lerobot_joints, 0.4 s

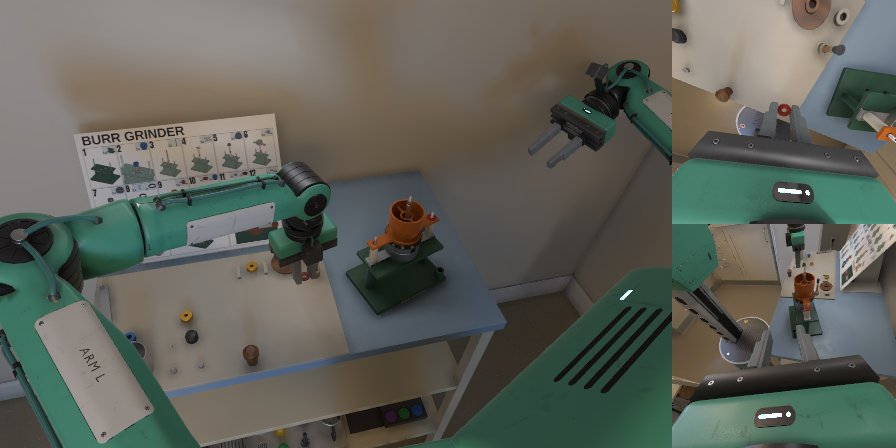R joints 92 47 -84 52 -31 107 -92, 665 -346 303, -31 82 -48, 93 36 1, 36. L joints 106 34 -108 103 100 -78 -96, 572 136 149, 0 0 -100, 31 -95 0, 19. Torso joints 588. Base. Camera 26 197 841, 69 -15 -71, -18 -98 3
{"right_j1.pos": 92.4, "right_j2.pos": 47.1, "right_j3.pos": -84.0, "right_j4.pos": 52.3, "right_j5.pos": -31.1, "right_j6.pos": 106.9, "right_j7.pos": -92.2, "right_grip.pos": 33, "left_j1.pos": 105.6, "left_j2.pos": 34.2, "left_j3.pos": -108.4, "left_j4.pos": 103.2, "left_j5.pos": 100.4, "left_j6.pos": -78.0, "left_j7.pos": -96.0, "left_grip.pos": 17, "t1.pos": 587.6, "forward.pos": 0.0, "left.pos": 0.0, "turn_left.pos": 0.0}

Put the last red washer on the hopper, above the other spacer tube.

{"right_j1.pos": 92.4, "right_j2.pos": 47.1, "right_j3.pos": -84.0, "right_j4.pos": 52.4, "right_j5.pos": -31.1, "right_j6.pos": 106.9, "right_j7.pos": -92.1, "right_grip.pos": 33, "left_j1.pos": 106.6, "left_j2.pos": 19.5, "left_j3.pos": -104.4, "left_j4.pos": 90.1, "left_j5.pos": 105.5, "left_j6.pos": -81.3, "left_j7.pos": -94.4, "left_grip.pos": 0, "t1.pos": 587.0, "forward.pos": -0.1, "left.pos": 0.0, "turn_left.pos": 0.0}
